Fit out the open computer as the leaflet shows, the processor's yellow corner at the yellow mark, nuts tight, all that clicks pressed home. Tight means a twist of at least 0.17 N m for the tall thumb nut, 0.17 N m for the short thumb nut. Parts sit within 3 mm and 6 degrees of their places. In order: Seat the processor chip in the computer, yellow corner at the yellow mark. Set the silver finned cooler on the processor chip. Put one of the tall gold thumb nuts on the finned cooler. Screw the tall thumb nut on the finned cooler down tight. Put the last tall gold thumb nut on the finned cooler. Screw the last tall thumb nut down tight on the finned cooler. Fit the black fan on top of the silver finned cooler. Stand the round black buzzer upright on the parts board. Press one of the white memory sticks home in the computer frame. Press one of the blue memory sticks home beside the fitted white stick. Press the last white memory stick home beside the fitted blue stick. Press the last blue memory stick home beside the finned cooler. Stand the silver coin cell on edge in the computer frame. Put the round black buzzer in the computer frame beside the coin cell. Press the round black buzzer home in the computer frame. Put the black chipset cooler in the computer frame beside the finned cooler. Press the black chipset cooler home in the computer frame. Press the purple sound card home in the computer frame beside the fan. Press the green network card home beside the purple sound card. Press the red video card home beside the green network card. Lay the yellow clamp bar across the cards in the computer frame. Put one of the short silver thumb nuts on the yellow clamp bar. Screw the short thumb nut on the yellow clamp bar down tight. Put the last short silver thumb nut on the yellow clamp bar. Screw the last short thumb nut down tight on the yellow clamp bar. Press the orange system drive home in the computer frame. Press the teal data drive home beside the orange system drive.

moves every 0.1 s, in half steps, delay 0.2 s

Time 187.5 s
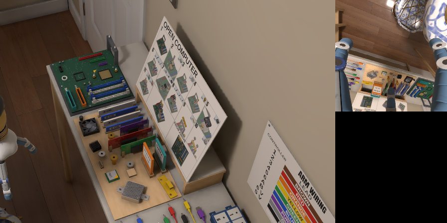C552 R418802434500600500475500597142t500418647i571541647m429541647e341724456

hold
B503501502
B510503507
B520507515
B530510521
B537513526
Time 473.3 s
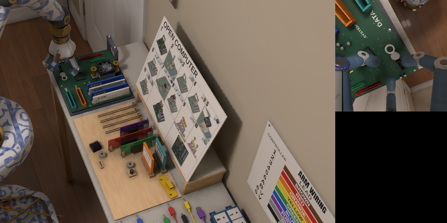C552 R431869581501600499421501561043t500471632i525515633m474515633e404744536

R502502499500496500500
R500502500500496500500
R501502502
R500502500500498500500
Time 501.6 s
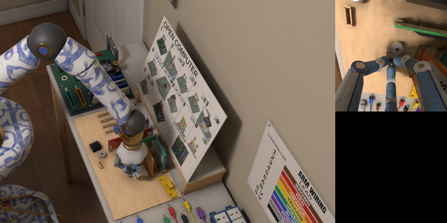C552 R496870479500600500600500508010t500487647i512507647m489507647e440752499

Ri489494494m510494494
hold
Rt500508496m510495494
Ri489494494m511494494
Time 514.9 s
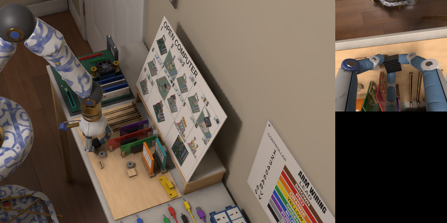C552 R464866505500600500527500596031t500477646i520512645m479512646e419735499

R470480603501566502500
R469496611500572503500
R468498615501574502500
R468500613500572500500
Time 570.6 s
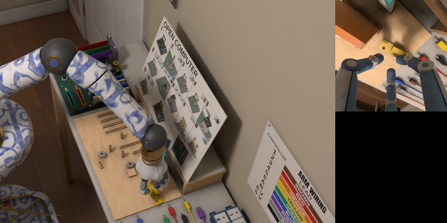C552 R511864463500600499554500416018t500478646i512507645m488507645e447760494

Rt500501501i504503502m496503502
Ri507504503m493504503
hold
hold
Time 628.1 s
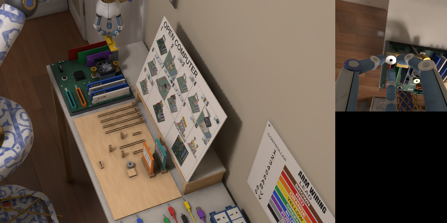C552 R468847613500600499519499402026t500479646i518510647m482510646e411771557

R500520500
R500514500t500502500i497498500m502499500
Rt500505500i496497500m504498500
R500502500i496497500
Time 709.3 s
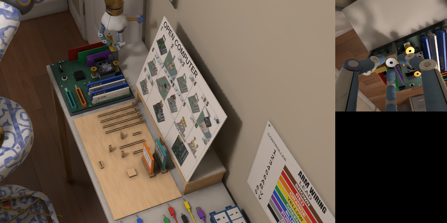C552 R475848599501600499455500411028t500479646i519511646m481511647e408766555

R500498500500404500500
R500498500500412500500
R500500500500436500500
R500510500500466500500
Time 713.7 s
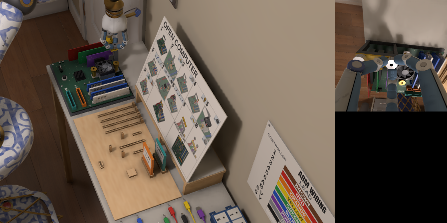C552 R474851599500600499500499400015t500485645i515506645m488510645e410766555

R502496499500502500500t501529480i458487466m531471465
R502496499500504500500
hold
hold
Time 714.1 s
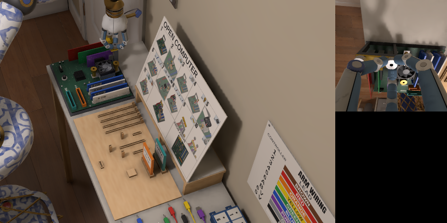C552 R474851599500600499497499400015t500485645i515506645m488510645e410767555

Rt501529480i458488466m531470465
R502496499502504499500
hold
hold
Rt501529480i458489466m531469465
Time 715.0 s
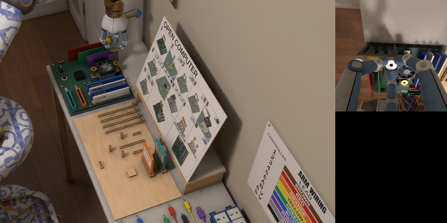C552 R475851599501600500495500400015t500485645i514506645m487509645e410766555

R500496500500520500500
R500496500500516500500t501529480i458490466m531468464
Rt501529480
Rt501529480
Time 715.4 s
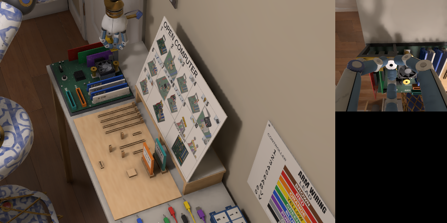C552 R475851599500600500487500401015t500485645i514506645m487509645e409767555

Rt501529480
Rt501523486i465489474m528474472
Rt500508496i487496494m510491494
R504496499t500499500i514495506m500504501
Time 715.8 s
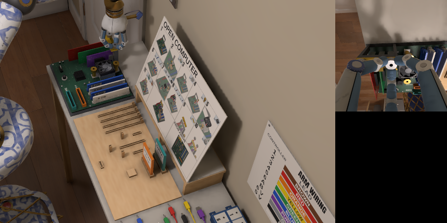C552 R474851599500600500487500401014t500485645i498515640m487504645e409767555

Rt500492502i526504513m491518507
Rt500493502i520506508m489513506
Rt500495501i516506506
Ri515505506m498507501
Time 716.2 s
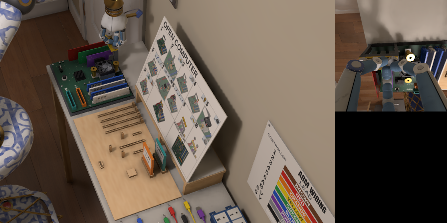C552 R474850599501600500486500401013t500482646i505506641m484505645e409766555

Ri518506508m500505501
Ri520506508
Ri521507508
Ri522508509
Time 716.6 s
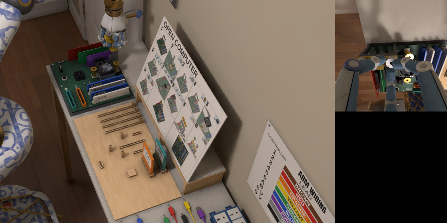C552 R474850599501600500486500401019t500480646i509506641m482511646e409766555

Ri523508509
Ri523509509
R503508497i525510509
R503496497i526510509
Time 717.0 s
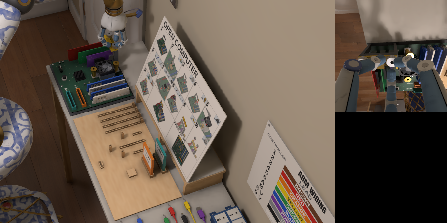C552 R474849599501600500486500401021t500480646i512507643m482511646e409766555

R503484497498496501500i526511508
R500482500500486500500t500499500i497500499
R497492500500472500500i486496496
R500500500500456500500t500499501i484494496
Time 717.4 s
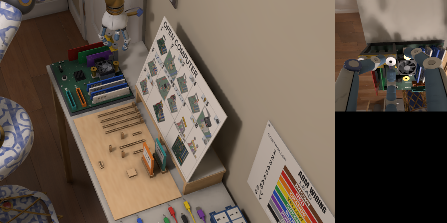C552 R475847599501600500490500401038t500480646i535517651m482511646e409765554

R500500500500446500500
R499498498500450500500
R499500498500462500500
R500510500500480500500i499500499
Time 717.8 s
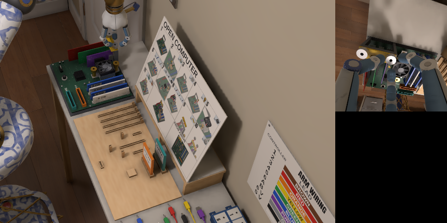C552 R475847599501600500524500403028t500479647i520511647m482511646e411764553

R500520500
R500520500
R500512500t500503500i497499500m502498500
R500506500t500506500i496498500m504497500
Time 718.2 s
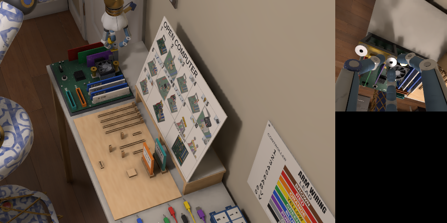C552 R475850599501600500533499406028t500479647i519511646m482511646e411764553

hold
Rt500505500i496498500m504497500
Rt500500499i496498500m502499500
Rt500514493i485491491m516491491
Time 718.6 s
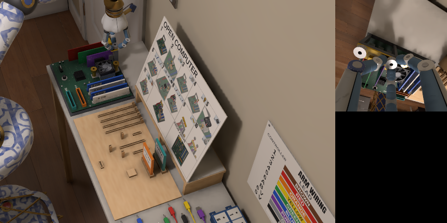C552 R474851599501600500533500405020t500483648i516509647m485509647e411765553

Rt500525485i471483479m529483478
Rt500531480i466480470m535480470
Ri467481472m534480471
Ri466481471m534480471
Rm534479470
Rt500530480i465480470m535479469
hold
R502496499500502500500
R502496499500516500500
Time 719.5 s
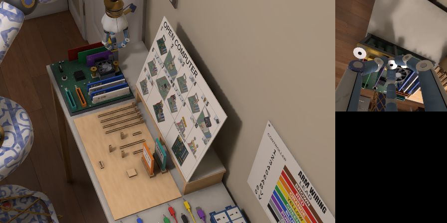C552 R475851599501600500533500405015t500485646i514508646m486508646e411765553

R502498499500532500500
R502498499500540500500
R502498499500540500500
R502498499500526500500i463484469m532476469
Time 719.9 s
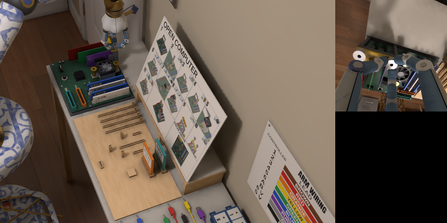C552 R474851599500600500514500401015t500485646i515505646m488510646e411766554

hold
Rt500529481i462487470m530474470
hold
hold
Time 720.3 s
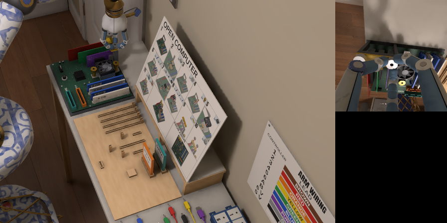C552 R474851599500600500503500400015t500486646i515505646m489511645e410766554

hold
R502496499499502498500i462487470m530473470
hold
R502498499500502500500
hold
Ri462488470m529472470
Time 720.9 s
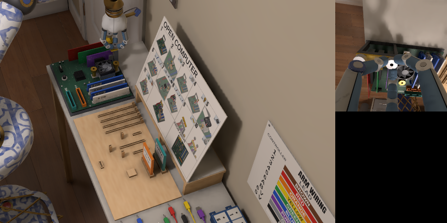C552 R474851599501600499502499400015t500486646i515505646m488510646e410766554

hold
hold
Rt501529481i461489470m529471470
R502496499500502500500
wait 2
R502498499500504500500
R502498499500506500500t501529481i461490470m528470469
R502498499500506500500
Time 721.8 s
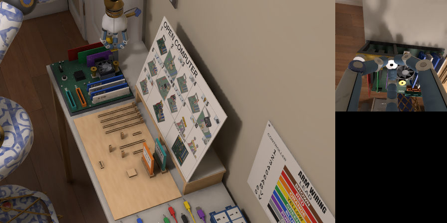C552 R474851599500600500502500400015t500485646i515506646m488510646e410766554

hold
hold
R502496499499504498500
R502496499499506498500t501529481i460491470m528469469
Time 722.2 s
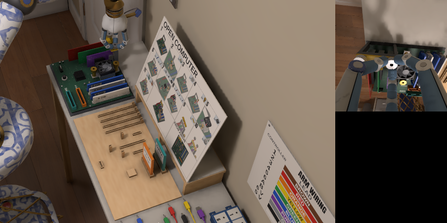C552 R475851599500600500500500400015t500485646i515506646m488510646e410766554

R502498499500506500500
hold
hold
Rt501516492i477494487m517481487
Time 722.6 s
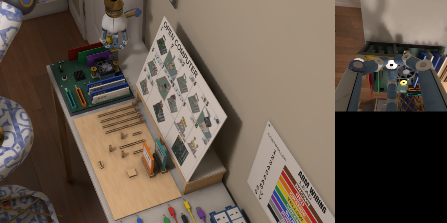C552 R475851599501600499498499400015t500485646i515506646m488510646e410766554

Rt500501500i499500500m501500500
Rt500499500i501501500m499500500
Rt500499500m499500500
Rt500499499i501502499m499499499
Rt500498499i502502500m498500499
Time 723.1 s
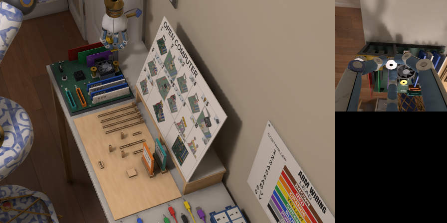C552 R475851599501600499497499400020t500483647i517506646m486512647e410766554

Rt500498499i503502500m498500499
Rt500498499i501501500m498500499
Rt500499500m499500500
Rt500499501i500501501m498500501
Rt500499501i500502501m498499501
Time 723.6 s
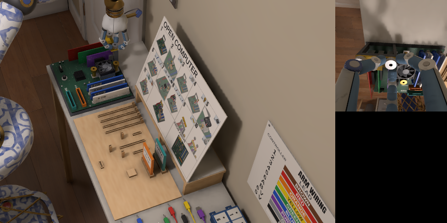C552 R475851599501600499496499400025t500480646i519508646m483512646e410766554

Rt500499501
Rt500499500i500502500m499499500
hold
Rt500499500m499500500
hold
hold
R499500498
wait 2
R500500500
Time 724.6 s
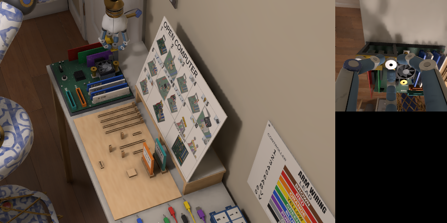C552 R475851599501600499497499400028t500478647i519511646m481511646e410766554

hold
R500496500
R500482500
R502462496500498500500
R506436479500490500500
R512418458500480500500t500501500i499500500m501499500
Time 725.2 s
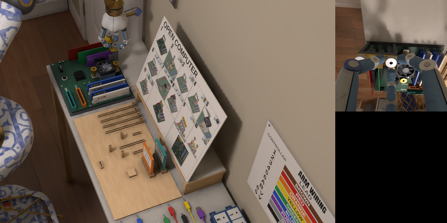C552 R475847599501600499497499400028t500478647i519511646m481511646e410764554

R522436428500464500500t500504498i495497498m504497498
R530466403498450501500t500501500i499499500m501499500e505454456
R533490392498444501500t500504498i495497498m505497498
R535500391499442498500t500508497i491495495m510495495
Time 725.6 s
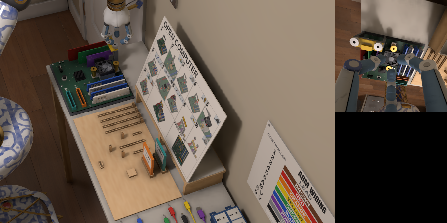C552 R479835585501600500522500402022t500481646i516509646m483509645e410754545

R535504388499442498500t500499501i502501501m499501501
R534506386498442501500
R535506388498440501500
R535504388497440500500
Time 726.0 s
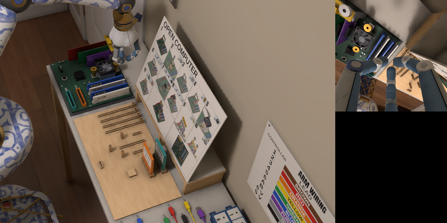C552 R486835561501600500560500420019t500482646i515508645m485509645e414746534

R535504388499442498500
R535504388500442500500
R535506388498442501500
R535506388497442500500
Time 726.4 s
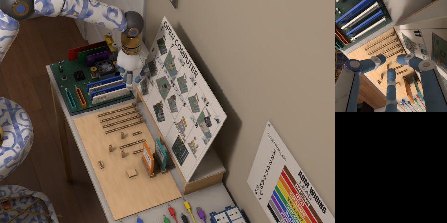C552 R494837537500600500588500453025t500480647i518510647m483510647e420743522

R535506388499442498500
R535504388500442500500
R535504388500440500500
R535506391499442498500
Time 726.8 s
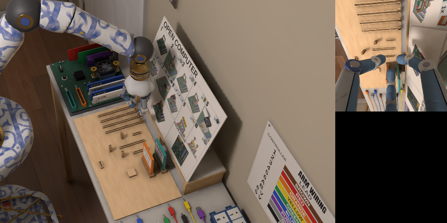C552 R501838513500600500600500494025t500480647i518510647m483510647e426743511

R535510393499444498500
R530516403499450498500
R520526435500466500500
R509530468500484500500
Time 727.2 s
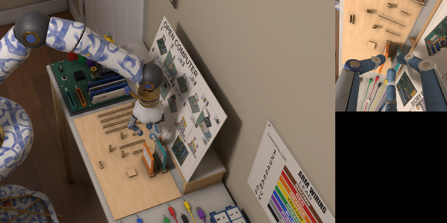C552 R508840490500600500594500535025t500480647i518510647m483510647e434745499

R502526490497494500500
R500514497
hold
hold
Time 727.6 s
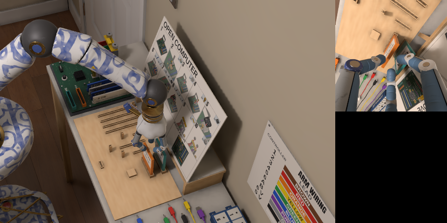C552 R509845486500600499591501542025t500480647i518510647m483510647e437748497

R500500503
hold
R500500500
hold
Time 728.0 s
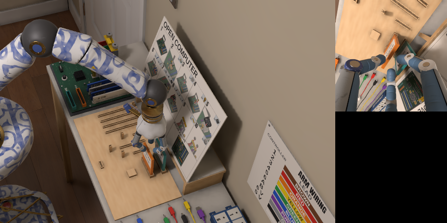C552 R509846486500600499591501542025t500480647i518510647m483510647e437748498

R500502500
R500510500e505506506
R499522498e508508506
R499524498501500502500e510510502
R500522500
R500516500
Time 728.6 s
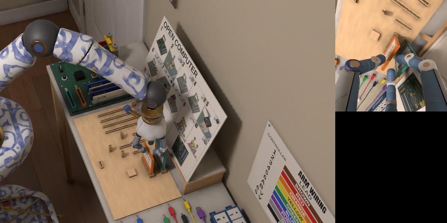C552 R509849486499600499591501542025t500480647i518510647m483510647e438749498

R500510500
hold
hold
Rt500503500i498499500m502499500
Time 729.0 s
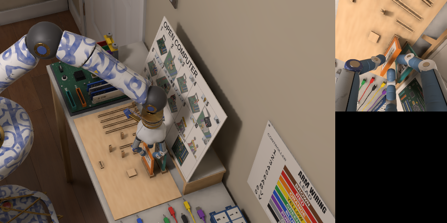C552 R509852486499600500591501542025t500480647i518510647m483510647e439751498

Rt500505500i496498500m504497500
Rt500506500
Rt500506500i496498500m504497500
Rt500505500i496498500m505498500
Ri496498500m504498500
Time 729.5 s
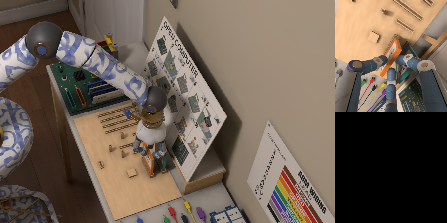C552 R509852486499600500591501542017t500485647i515508647m486508647e439750498

Rt500506497i494496496m507496496
Rt500516491i482489487m518488487
Rt500523485i474484479m526484479
Rt500521487i480486485m520485484
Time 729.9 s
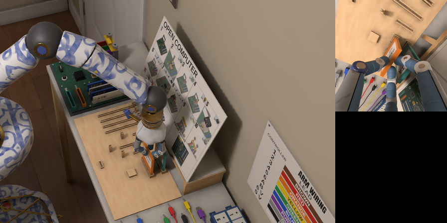C552 R509852486499600500591501542009t500488647i511507646m490507646e439750498

Rt500523485i481485485m520484483
Rt500524484i481483483m521483482
Rm521482481
R500496500m520482482
R500482500m519482482
R495466504t500523484i482483483
R480452520
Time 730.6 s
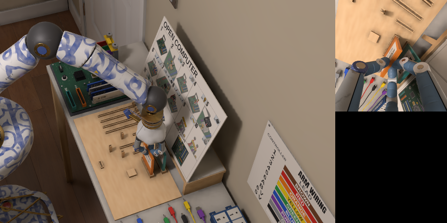C552 R509851486499600500591501542003t500489646i506506643m494506644e438750498

R462446541i483482484
R443462563t500526482i482482483m520481481
R431484576t500528480i480481481m521480479
R425494581
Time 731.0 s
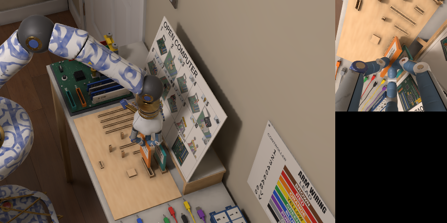C552 R504841492500600500591500542002t500489645i506506643m494506644e429742501

R423496585i480480480
R424496584t500527481i480480481m521479479
R424496584
R423496582
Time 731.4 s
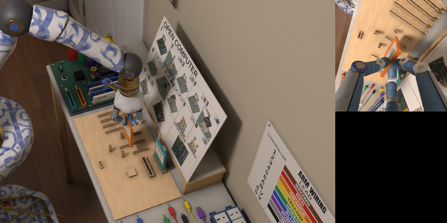C552 R488840510500600500591500542002t500489645i506506643m494506643e417735506

R424496584
R426496583i481480482m520479480
R426496583
R424496584i482480482m519479480
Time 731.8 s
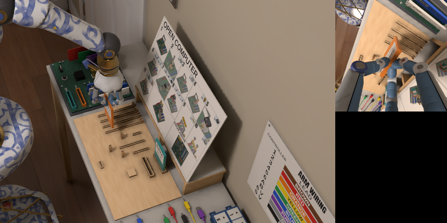C552 R472839527500600499591500541002t500489645i506506643m494505644e406731508

R425498581
R431504576i483480483m518479481
R440512568
R461522544
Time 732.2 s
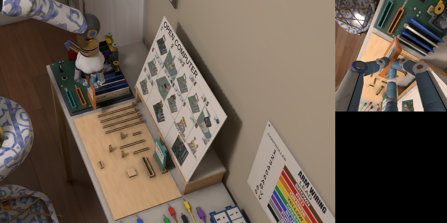C552 R456839545500600499591500542002t500489646i506505643m494505644e399729510

R482526519i484480484
R494520505
R498512501
Rt500528480i485480484m517479482
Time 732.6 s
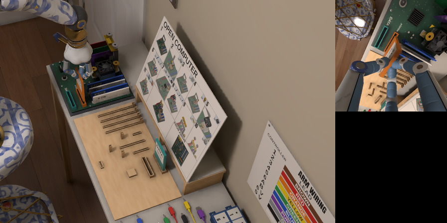C552 R449844553500600499591501541002t500489646i506505643m494505644e399730514

hold
Ri486479485
hold
Rm516478483
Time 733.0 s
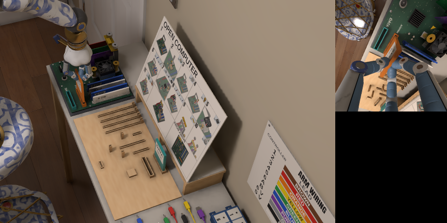C552 R449845553499600500591501542002t500489646i506505643m494505644e400730514

hold
R500502500
R501508502502500499500t500529479i487479485m515478483
R501516502
R502520499i488479486m514478483
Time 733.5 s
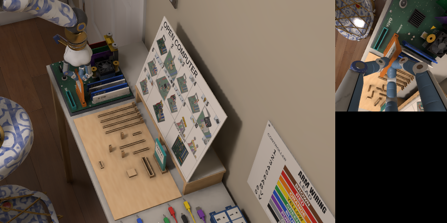C552 R449846553500600500591500542002t500488646i506505643m494505644e400731514

R502520499
R500514500
R500510500
Ri489479487m513478484
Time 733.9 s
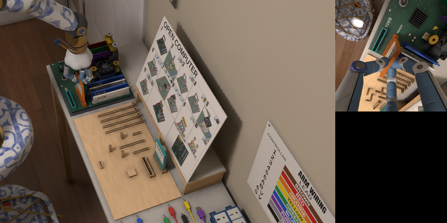C552 R449850553500600500591500542002t500488646i506505643m494505644e402732516

hold
hold
R500510500
R500518500
R500522500t500530478i489478487m513477484
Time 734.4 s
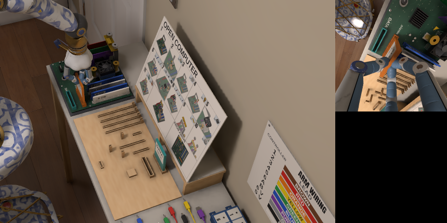C552 R449850553500600501591500542002t500488646i506505643m494505643e402732516

R500524500t500528481i473483475m527483474
R500524500t500530479i472482472m529482471
Rt500531478i470481470m530481469
hold
